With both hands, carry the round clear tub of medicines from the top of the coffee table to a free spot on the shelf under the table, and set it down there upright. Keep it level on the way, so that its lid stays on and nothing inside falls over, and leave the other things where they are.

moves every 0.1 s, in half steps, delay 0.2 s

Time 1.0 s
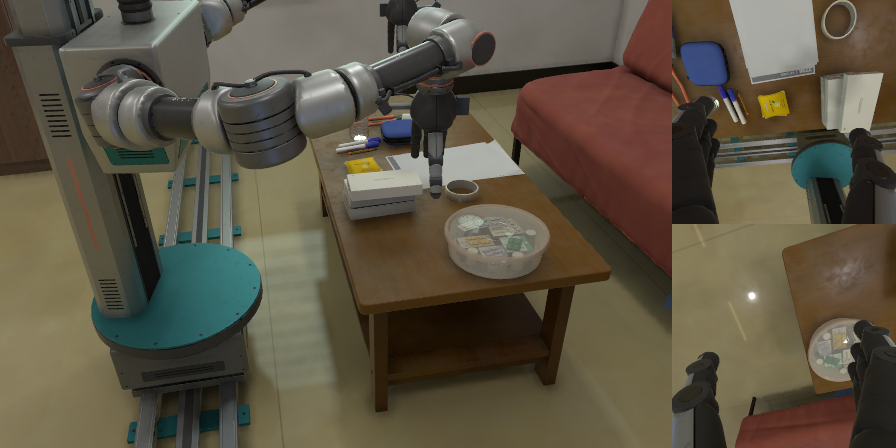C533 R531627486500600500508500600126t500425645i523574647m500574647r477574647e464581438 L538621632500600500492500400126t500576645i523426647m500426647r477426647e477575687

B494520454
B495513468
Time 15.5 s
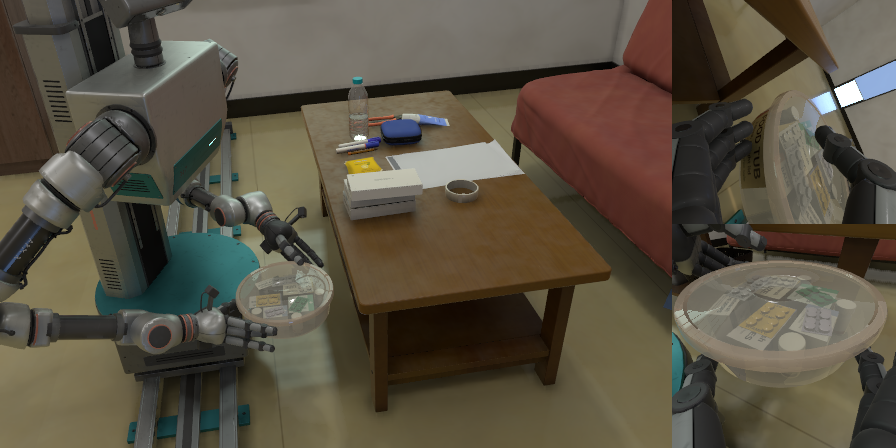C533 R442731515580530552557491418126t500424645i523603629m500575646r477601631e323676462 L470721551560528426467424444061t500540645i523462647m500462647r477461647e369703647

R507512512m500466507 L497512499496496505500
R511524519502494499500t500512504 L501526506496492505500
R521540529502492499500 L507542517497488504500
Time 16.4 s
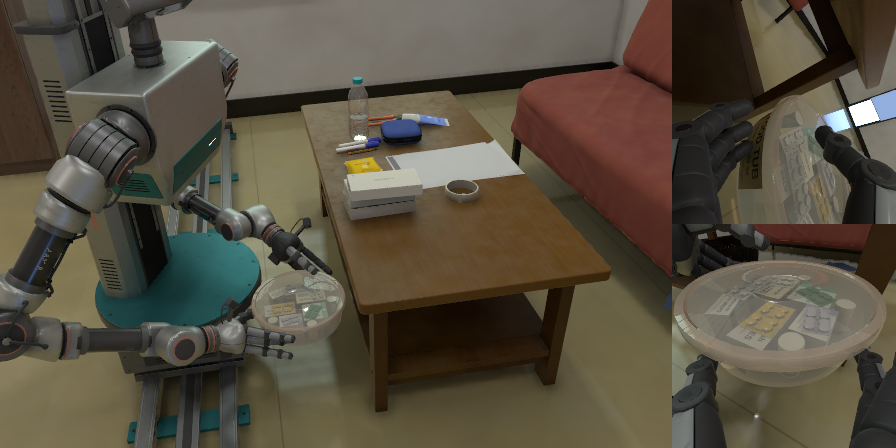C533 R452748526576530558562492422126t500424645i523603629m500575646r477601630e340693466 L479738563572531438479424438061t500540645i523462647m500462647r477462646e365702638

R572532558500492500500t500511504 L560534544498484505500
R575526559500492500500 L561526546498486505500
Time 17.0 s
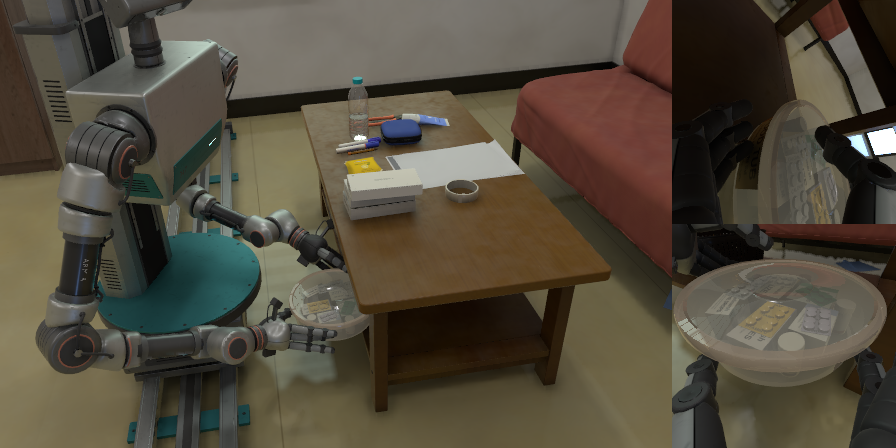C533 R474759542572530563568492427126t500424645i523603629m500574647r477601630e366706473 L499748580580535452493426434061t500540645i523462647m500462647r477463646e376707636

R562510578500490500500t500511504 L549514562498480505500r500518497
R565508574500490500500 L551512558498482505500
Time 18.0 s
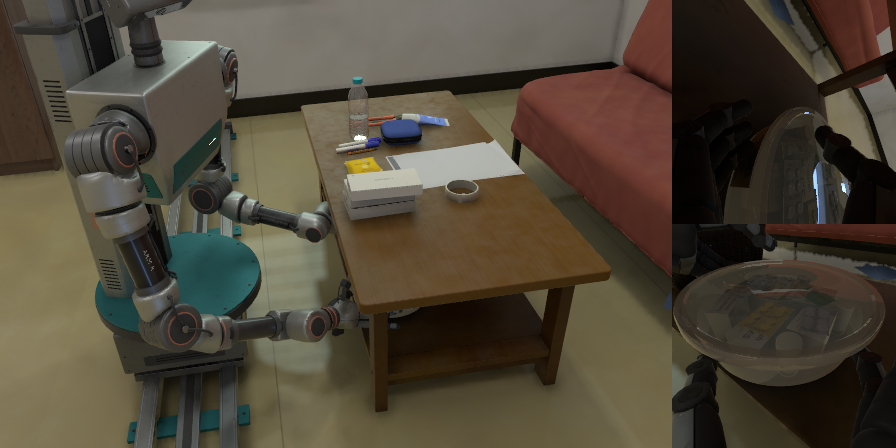C533 R513766566567530568573492432126t500424645i523603629m500573647r477601630e409710492 L535756607587538471510427433061t500540645i523462647m500462647r477462647e404715634

R518510515m500469506e529494523 L515514494r500516497
R512508514500496500500m500470506e522496519 L507512492
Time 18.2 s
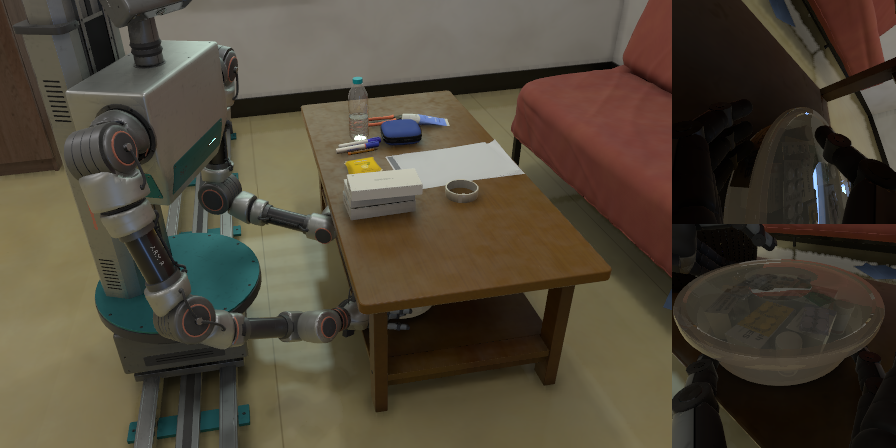C533 R518768566567530568573492432126t500424645i523603629m500572647r477602630e413710495 L540758607588539471510427433061t500540645i523462647m500462647r477462647e408715633

R509510511t500509503 L504512491
R505504513m500471506 L502508492
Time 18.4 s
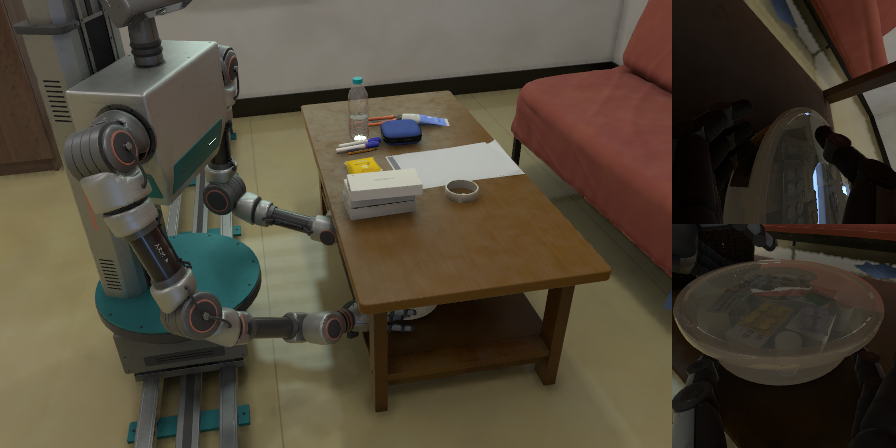C533 R519770567566530568573492433126t500424645i523603629m500572647r477602630e414710497 L541760608588539471510427432061t500540645i523462647m500462647r477462647e409715633

R502504512 L500502491
Rt500509503m500472506
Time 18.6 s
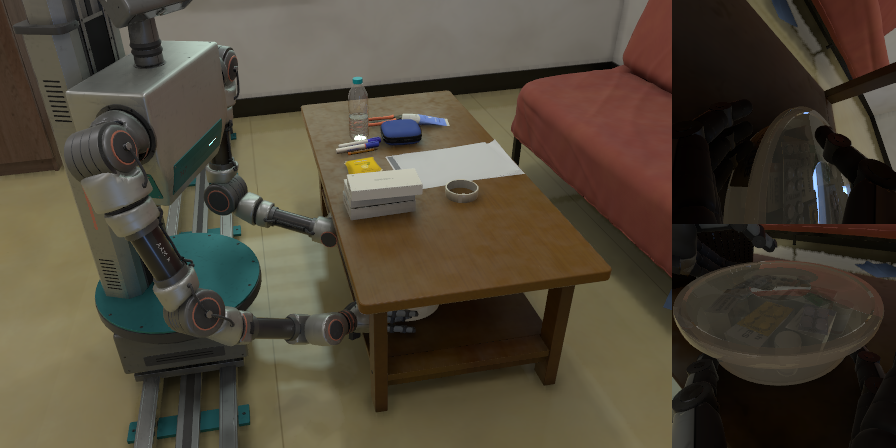C533 R520770567566530569574492433126t500424645i523603629m500572647r477602630e415710498 L542761608588539471510427432061t500540645i523462647m500462647r477462647e410715633

hold
R502502508 Lt500503500i500497500m500497500r500512498
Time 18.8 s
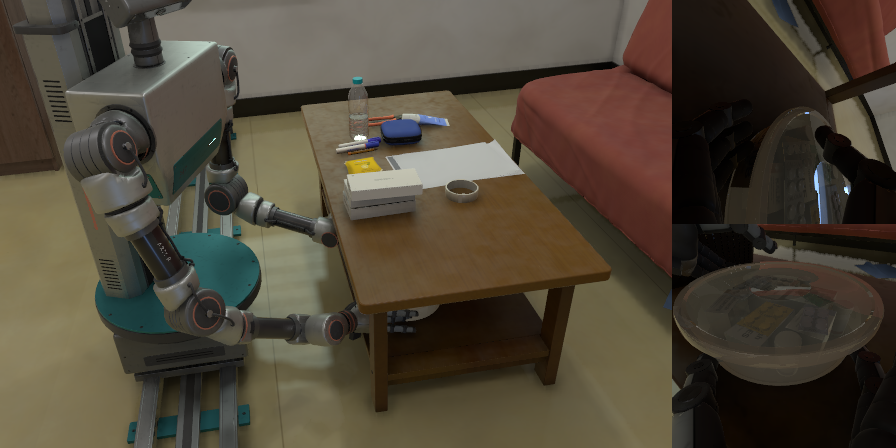C533 R520770567566530569573491433126t500424645i523603629m500572647r477602630e415710498 L542761608588539471510427432061t500540645i523462647m500462647r477463647e410715633

R503502489m500473506 L499496489t500508500i500492500m500492500r500505499
R505502472 L499492489t500514500i500487500m500487500r500497500
R499500470m500477505 L500488496t500517500i500483500m500483500r500488501
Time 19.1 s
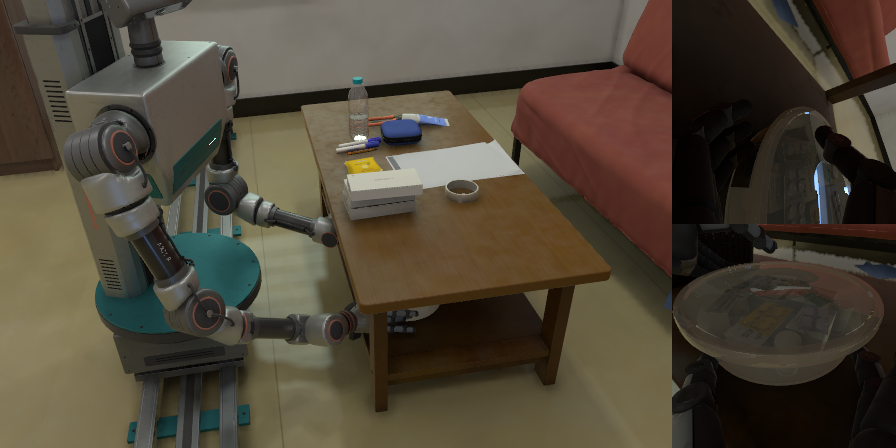C533 R520770566566530569574491433126t500424645i523603629m500571648r477602630e415709497 L542761608588539471510427433063t500541645i523460647m500460647r477463647e410715633

R494496478m500486503 L500484504t500519500i500482500m500482500r500480502
R480492486t500504502m500497501 L494484510t500520499i500481499m500481499r500475500
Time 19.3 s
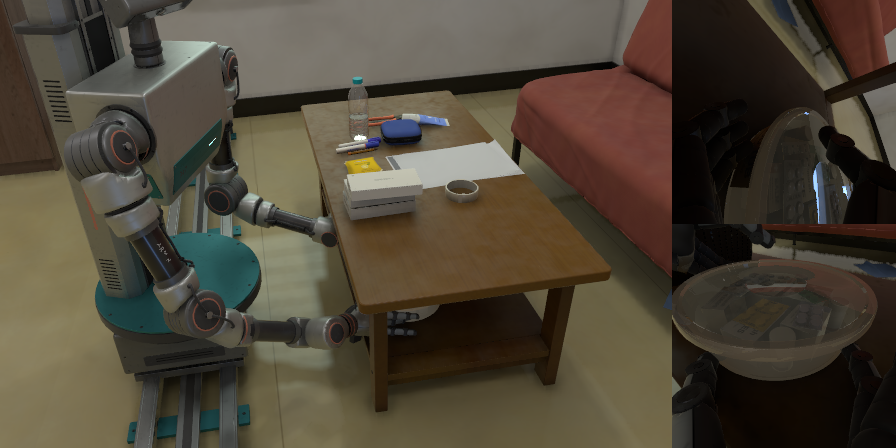C533 R520771562566530569574492433113t500427646i523603629m500558651r477602630e415709494 L542760607587539471511426433079t500549645i523452647m500452647r477459647e409715633

R465492490t500500501m500511498 L484486512t500517500i500483500m500483500r500475499e483498519
R449492487t500495498m500521495 L465486511i500488499m500488499e462496519
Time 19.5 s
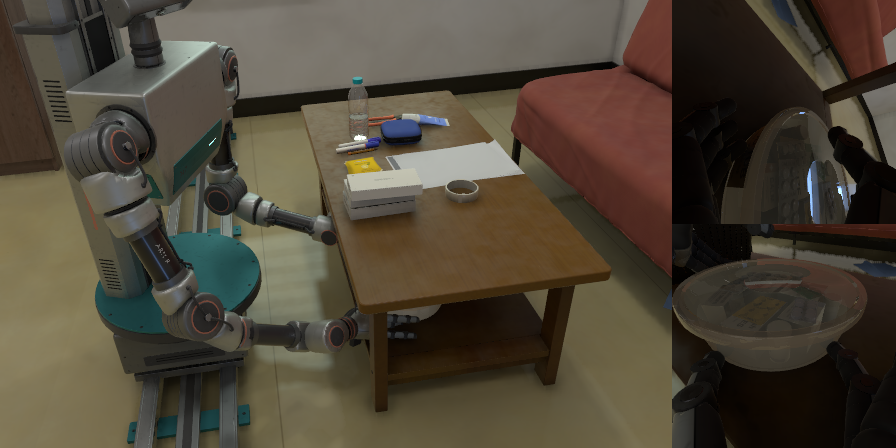C533 R519770561565530569574492434100t500431647i523603629m500549653r477602630e413709491 L542758608587539471511426434101t500559646i523441647m500441647r477447648e409715634

R437492483t500494497m500521494 L443486509t500508500e442494512
R429490480t500494497m500515495 L425482506e425488506
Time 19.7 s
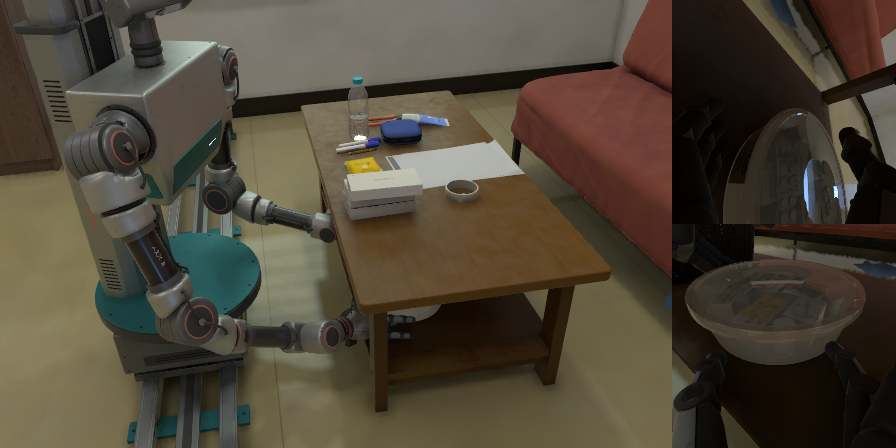C533 R514769560565530569574492434107t500431648i523603629m500555652r477602630e408710487 L539757609587539471511426434123t500570645i523429647m500429647r477431647e405715636

R423486477 L413482501e414482502
R417484475 L408482499e409476501
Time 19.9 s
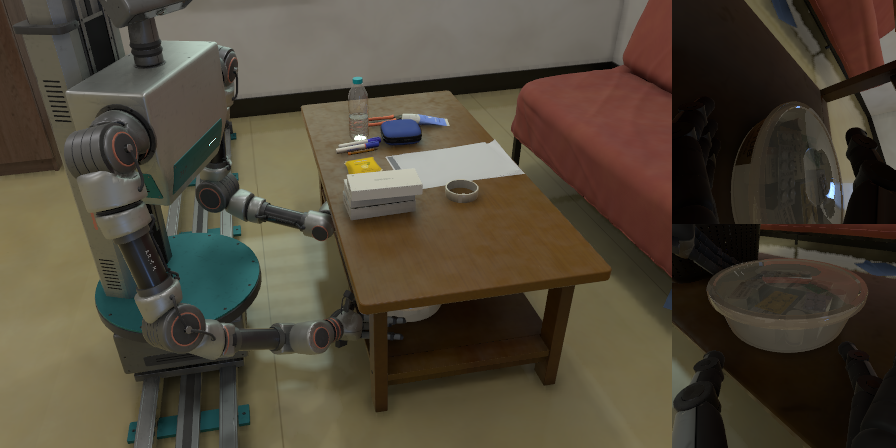C533 R507768557565530569574492434124t500427646i523603629m500569649r477602630e400710483 L532755610587539471511426434126t500574645i523426646m500426646r477426647e396714637

R413480476 L405482498e408470499
R414476473 L405482498e409464501
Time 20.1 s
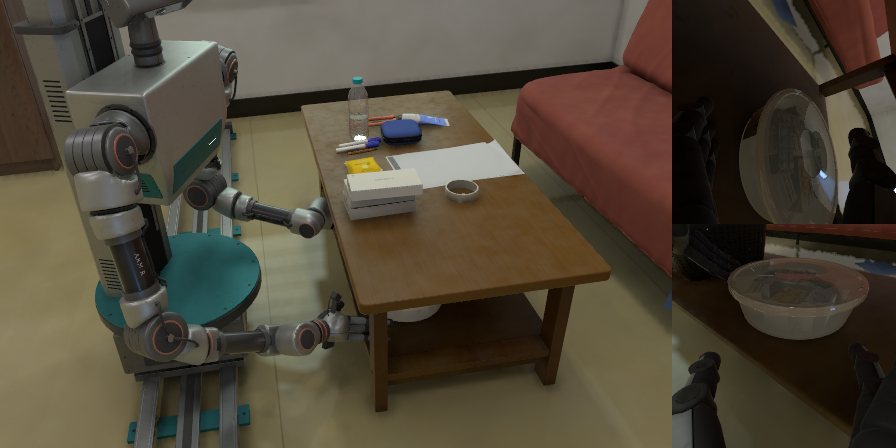C533 R498766555565531569574492434126t500425645i523603629m500573647r477602630e391710478 L522753610587539471511426434126t500576645i523426646m500426646r477426647e386711637

R417474475 L408480499e413460501
R429476480 L421482499e427462500
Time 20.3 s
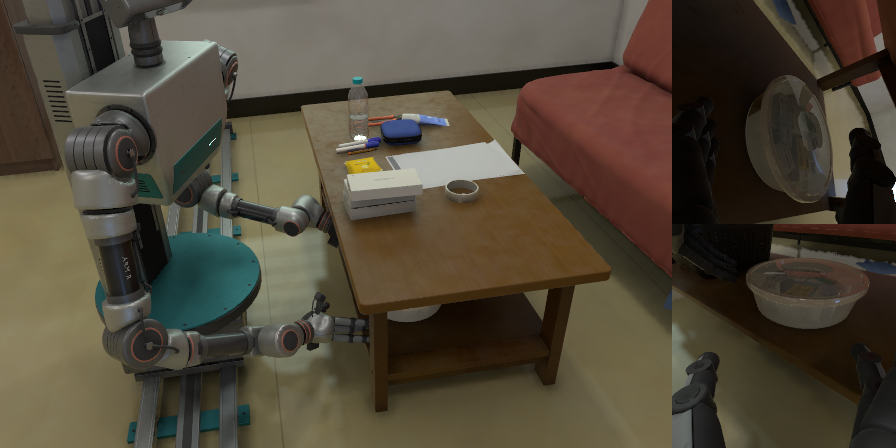C533 R488764552565531569574492434126t500424645i523603629m500573647r477602630e382709474 L511751610587539471511426434126t500576645i523426646m500426646r477426647e376707637

R446480485 L440486499
R470488492 L468492500498500501500
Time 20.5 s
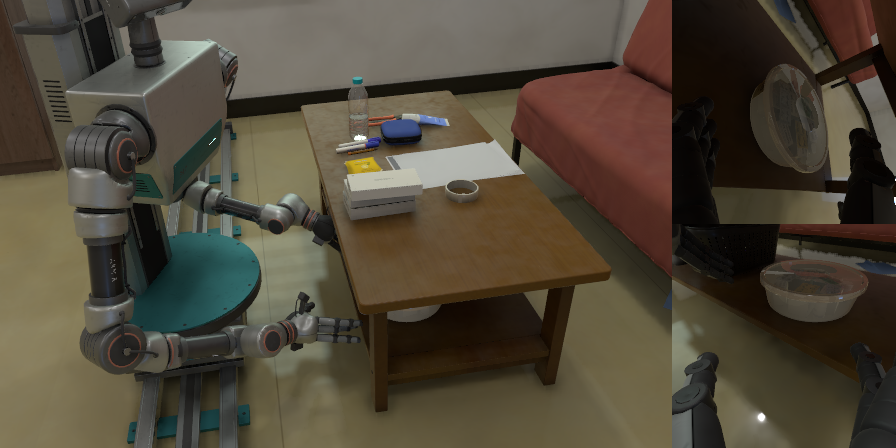C533 R479761549565531569574492434126t500424645i523603629m500573647r477602630e374707470 L501748610587539471511426434126t500576645i523426646m500426646r477426647e368703637

L490498499
hold
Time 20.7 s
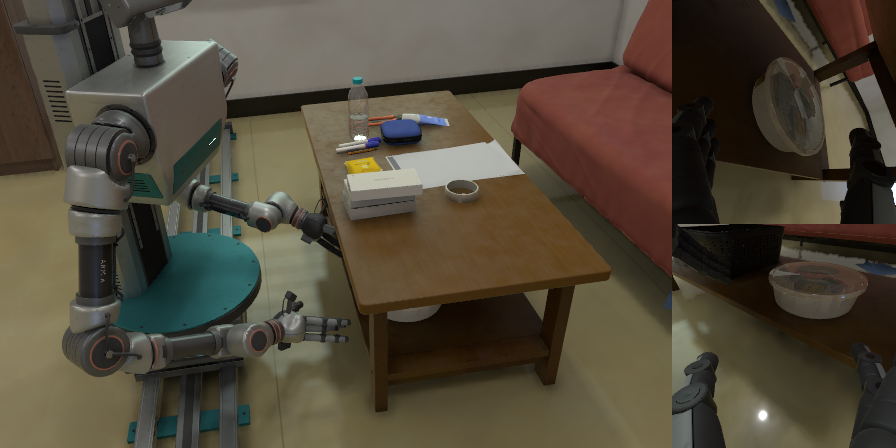C533 R474759548565530569574492434126t500424645i523603629m500574647r477602630e370705469 L495747610587539471511426434126t500576645i523426646m500426646r477426647e364701637

hold
hold
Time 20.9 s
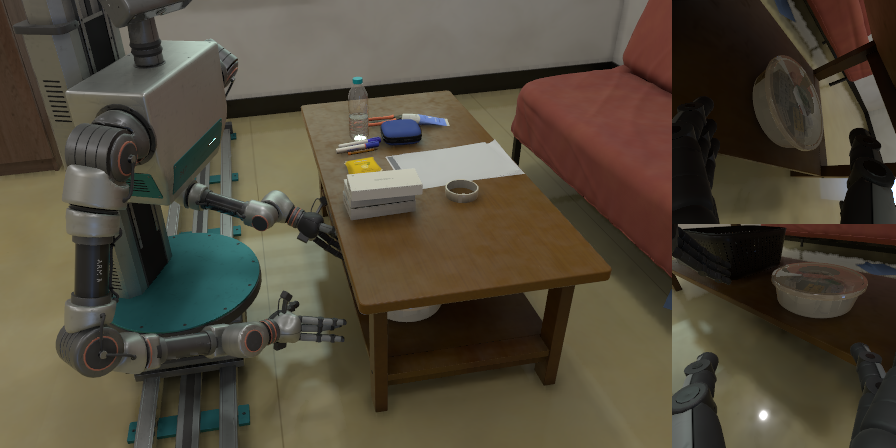C533 R474759548565530569574492434126t500424645i523603629m500574647r477602630e370705469 L495747610587539471512426434126t500576645i523426646m500426646r477426647e364700637

hold
hold
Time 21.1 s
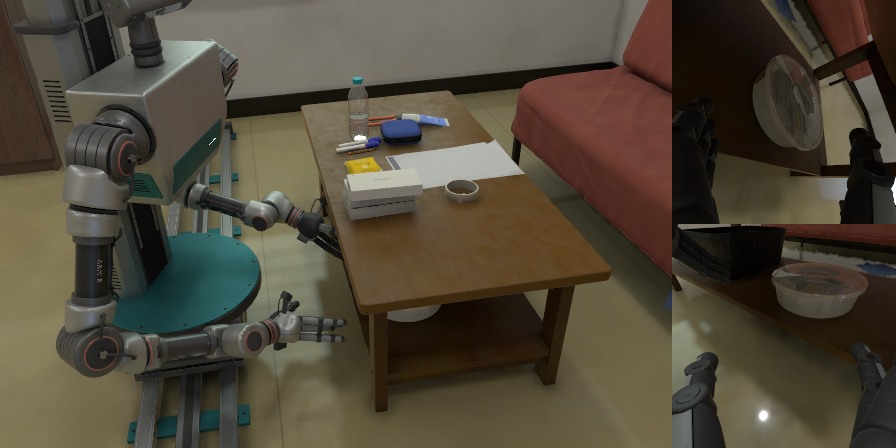C533 R474759548565530570574492434126t500424645i523603629m500574647r477602630e370705469 L495747610587539471511426434126t500576645i523426646m500426646r477426647e364700637

hold
hold
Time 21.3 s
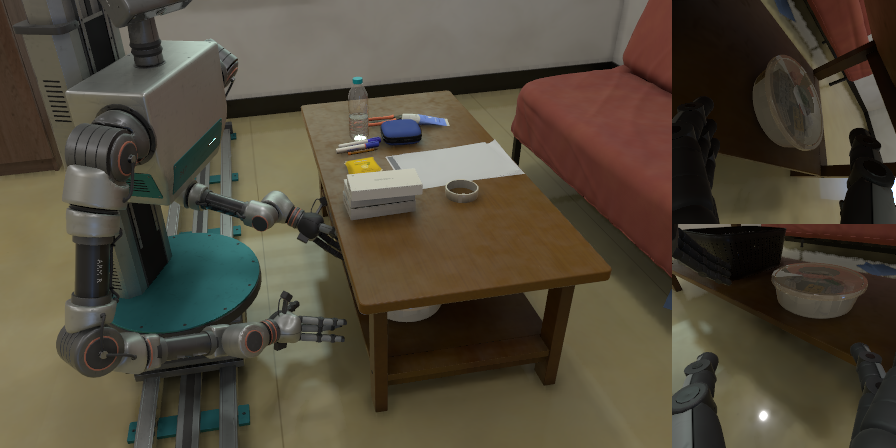C533 R474759548565530570574492434126t500424645i523603629m500574647r477602630e370705469 L495747610587539471511426434126t500576645i523426646m500426646r477426647e364701637

hold
hold
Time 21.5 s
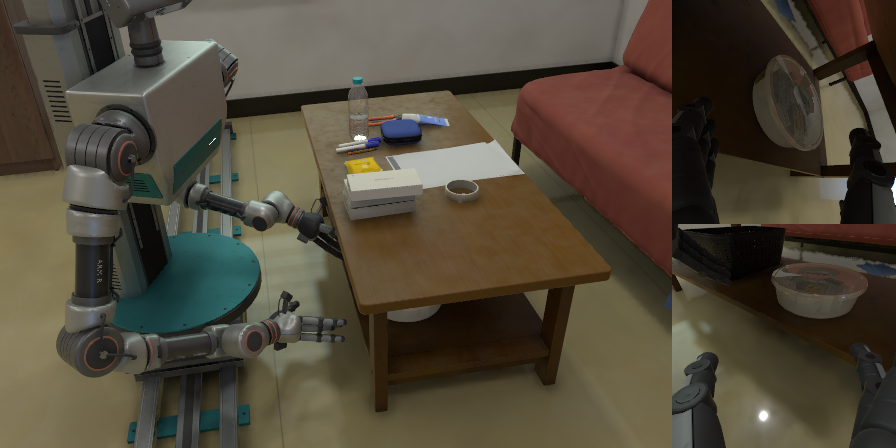C533 R474759548565530570574492434126t500424645i523603629m500574647r477602630e370705469 L495747610587539471511426434126t500576645i523426646m500426646r477426647e364701637

done
